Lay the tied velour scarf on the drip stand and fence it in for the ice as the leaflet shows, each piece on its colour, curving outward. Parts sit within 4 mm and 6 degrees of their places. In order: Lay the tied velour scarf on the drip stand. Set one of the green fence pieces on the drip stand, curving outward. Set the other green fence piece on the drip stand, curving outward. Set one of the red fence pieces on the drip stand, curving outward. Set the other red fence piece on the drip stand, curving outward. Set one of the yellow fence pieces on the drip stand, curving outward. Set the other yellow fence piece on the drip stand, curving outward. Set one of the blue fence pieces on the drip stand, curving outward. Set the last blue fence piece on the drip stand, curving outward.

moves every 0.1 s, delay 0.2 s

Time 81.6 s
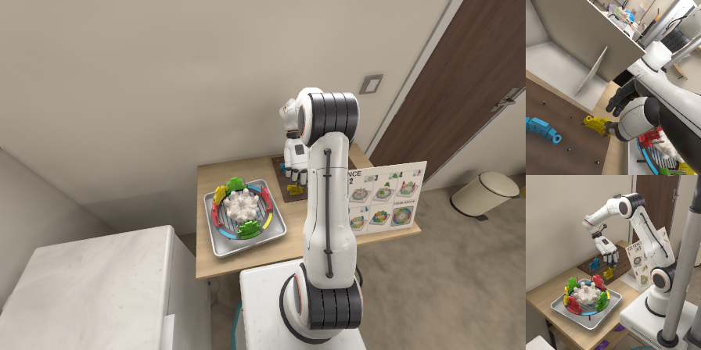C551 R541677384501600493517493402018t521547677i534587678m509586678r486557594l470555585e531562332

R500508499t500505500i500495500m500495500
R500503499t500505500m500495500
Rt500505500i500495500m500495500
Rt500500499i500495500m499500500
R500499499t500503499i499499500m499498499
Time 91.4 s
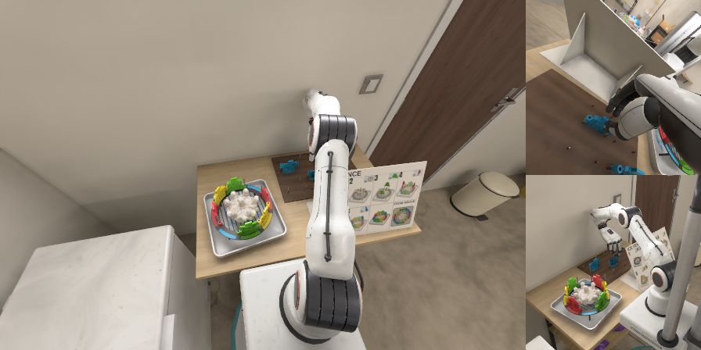C551 R568678407501600493520493402014t522549677i533584678m509584678r486557594l469556585e543584346

R500503499t500506500i500495500m500494500
R500500499t500501500i500495500m500498500
Rt500505498i500498499m500498499
R500499499t501511496i499497498m499496497r500500497l501500497
R500492499t501517494i498495497m499493496r500500496l501501496
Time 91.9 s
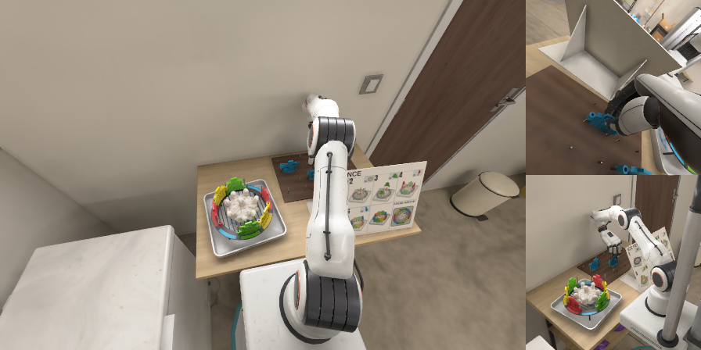C551 R568682407501600493519493402004t522553678i534578679m509579679r486557594l469556585e543585347

R500483499i498493497r500500496
R500470499r500500496l501501496
R500462498r500500496
R498466498500499500500r500501496l501501497
R496477497500497500500r500501496l500501497
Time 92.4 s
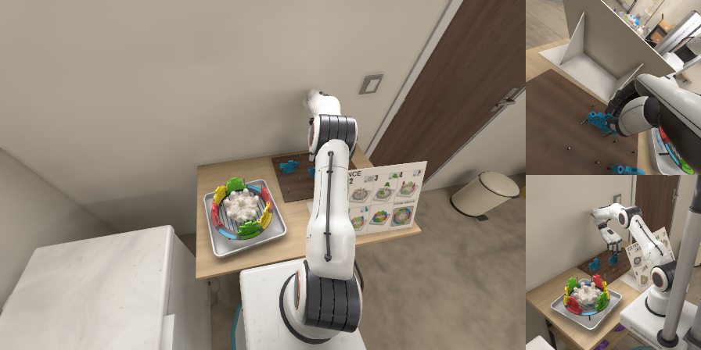C551 R568672407501600494519494402002t522555677i533579678m509578678r486557588l470557579e543580344

R490486496499491500500
R483488494499484500500r500501496l500501497
R473488490500476499500
R465486487500470499500r499501497l500501497
R459484485500465500500
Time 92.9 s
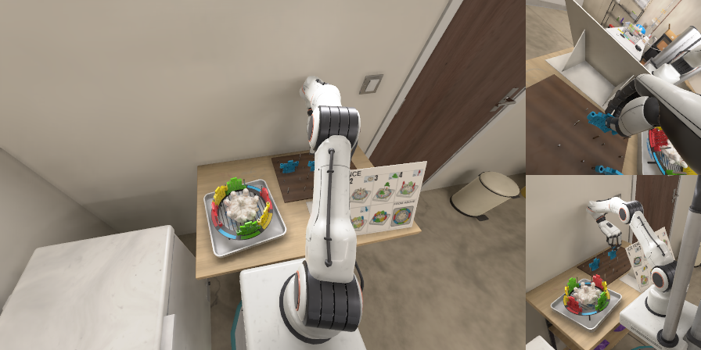C551 R563662405501600494537494407002t522555677i533579678m509578678r486558583l470558575e536569338

R457485484500462500500r499502498
R457485484500462499500
R457485484500463499500
R456485484500462500500
R457486483500462500500
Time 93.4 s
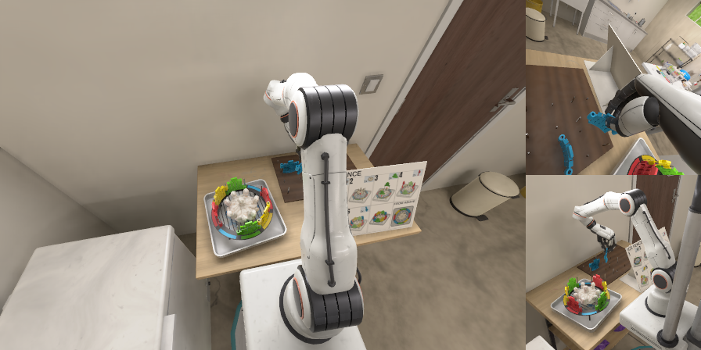C551 R541655397505600497588494452002t522555677i533579678m509578678r486560580l469559573e522549316

R457486483500462500500
R458487483500463500500
R459489484500463501500
R459490483500462501500
R460492483500462501500
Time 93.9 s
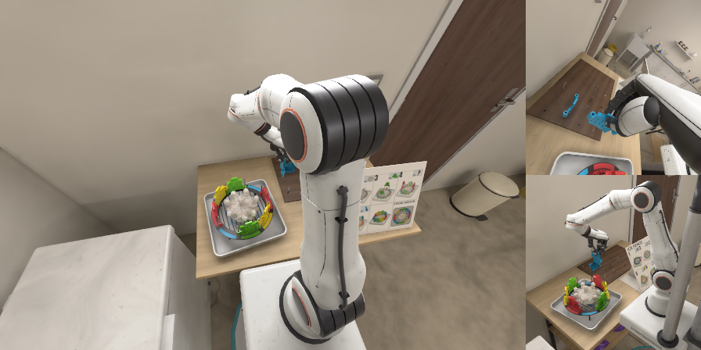C551 R518648389507600501597493522002t521555677i533579678m509578678r486560580l469559573e521537291

R460495484500463501500
R463497485500466501500
R469499487500471502500
R478501491500479502500
R486502494500486502500
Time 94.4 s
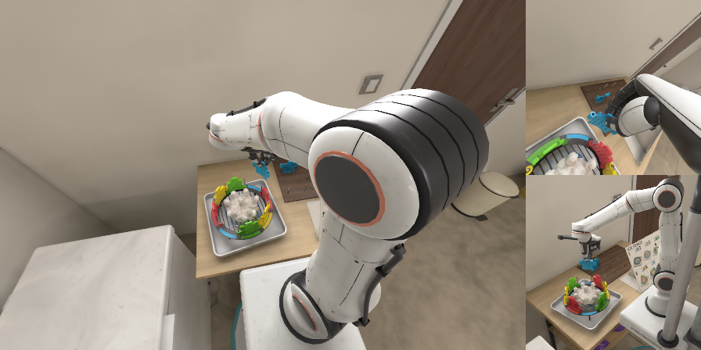C551 R497646381505600505561493579002t522555677i533579678m509578678r486560580l469559572e528533274

R493503497500493502500
hold
R501500501500500501500
hold
R501500500
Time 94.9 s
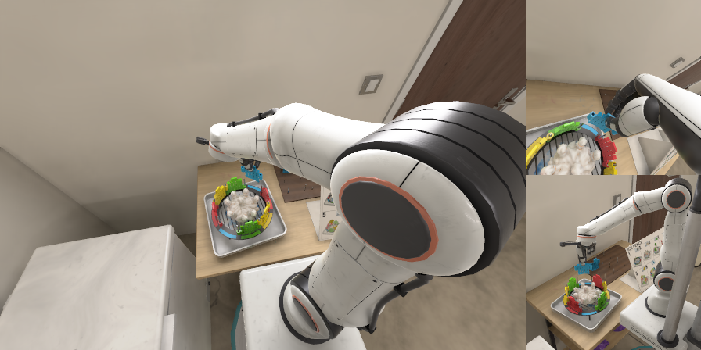C551 R491647379503600506545494589002t522555677i533579678m509578678r486560580l469559572e530533272

hold
hold
R502503500500499500500
R502509500500497500500
R502516500500497500500
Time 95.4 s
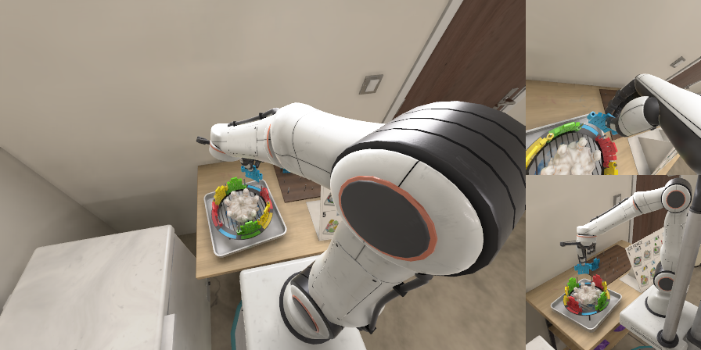C551 R491648379503600506545494589002t522555677i533579678m509578678r486560580l469559572e530533272

R502520500501498500500
R501521499
R501520499
R501516499
R501514499
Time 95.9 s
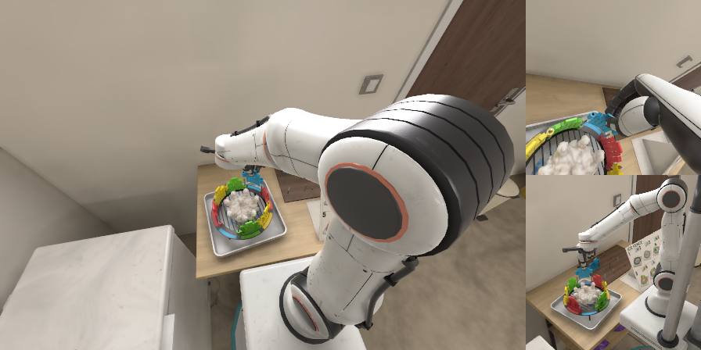C551 R491657380503600506542493591002t522555677i533579678m509578678r486560580l469559572e527533277

R500517499
R500522500
R501518500
R501511499
hold
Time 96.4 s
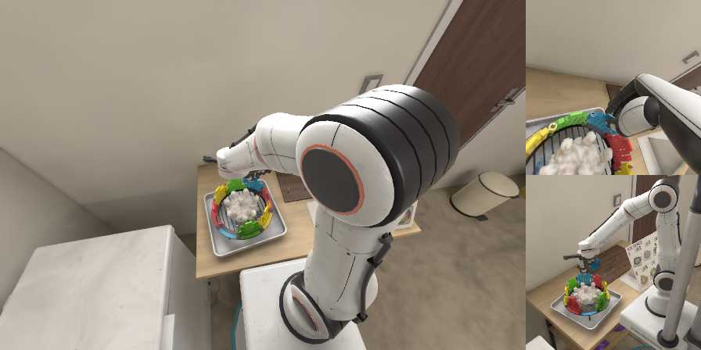C551 R491668379503600506542493591002t521555677i533579678m509578678r486560580l469559572e522535283

R501501499
hold
hold
R501502499499499500500t500507498i499497499m500496499
Rt500501500i500499500m500499500
R502502500500500500500t500499500i500501500m500501500
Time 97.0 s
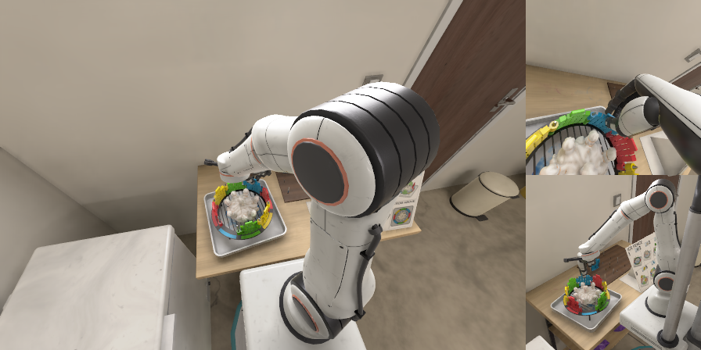C551 R491669380503600507542493591002t521555676i533579678m509578678r486560580l469559572e522535283

R502501500t500498500i500502500m500502500
R501500499i500503500m500503500
R501496499t500498500i500503500m500503500
R501490499t500492500i500507500m500507500r500500504l501498503
R501484500t500493500i500505500r500498505l501496505
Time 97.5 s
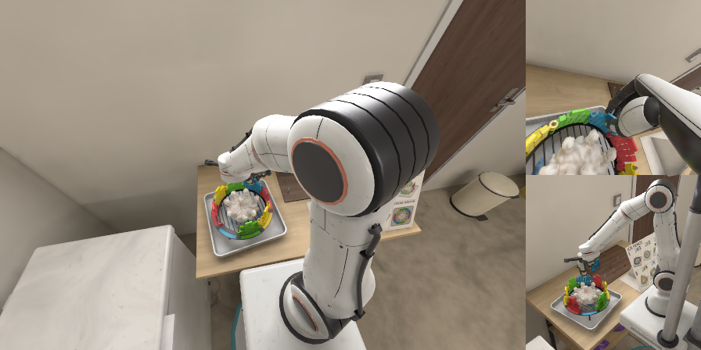C551 R491669379503600506541493591007t521553677i533582678m509581678r486560580l469559572e522535283

R501478500r501496507l501497508
R501476501r500498508l500499505
R502483506500499500500l500500503
R503493514500497500500r500501505l501500502
R507499527499493500500r500500503l501500502
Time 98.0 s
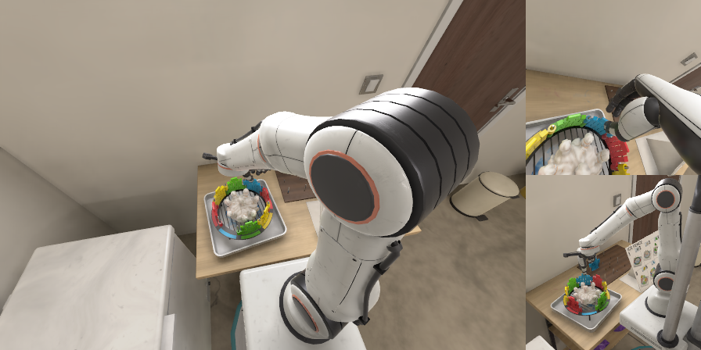C551 R491660380503600507541493591020t521546677i533587678m509588678r486557589l469556580e526534278

R512500539500489500500r500500503l501500503
R520499547500486500500
R526499548501485501500l500500502
R531498542501486501500
R532498533501487501500
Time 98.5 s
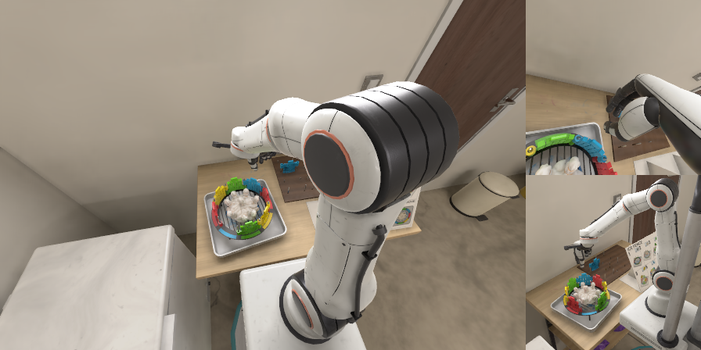C551 R498660399502600504523495597020t521546677i533587678m509588678r486557594l470556584e526536288

R529497523502489501500
R525497516502492500500
R522497512502494500500
R520498509502495500500
R519498507501496500500
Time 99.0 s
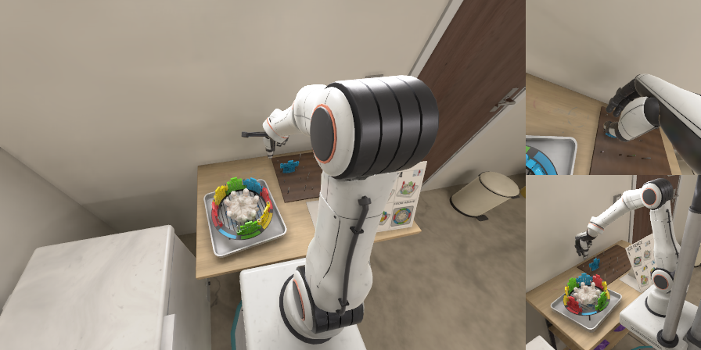C551 R511660413499600504502496600020t521546677i533587678m509588678r486557594l470556585e529537295

R517497505501496500500
R516498504501496500500
R516500503500496500500
R517502503500496500500
R519505502500496500500
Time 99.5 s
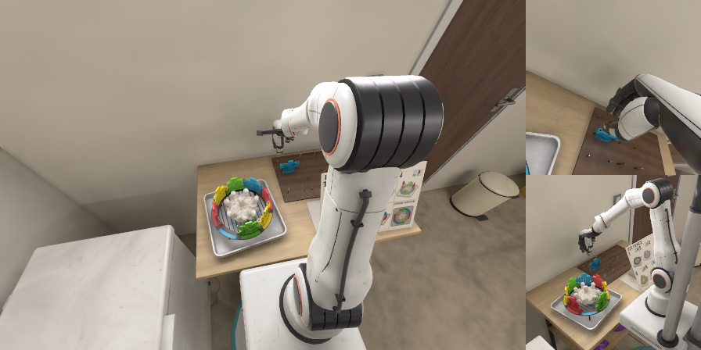C551 R520659417499600506494494600020t521546677i533587678m509588678r486557594l470556585e532538297

R519509502500496500500
R519516501500496500500
R518522501500496500500
R516524500501496500500
R514522500501497500500
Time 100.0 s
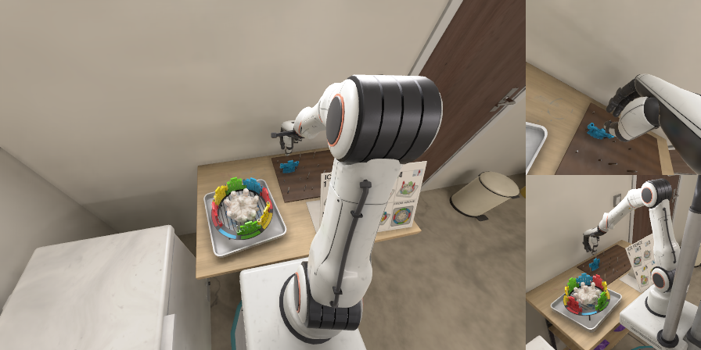C551 R529665418498600505486495599020t521546677i533587678m509588678r486557594l470556585e536541303

R510517499500498499500
R504509499
R501504498
hold
hold
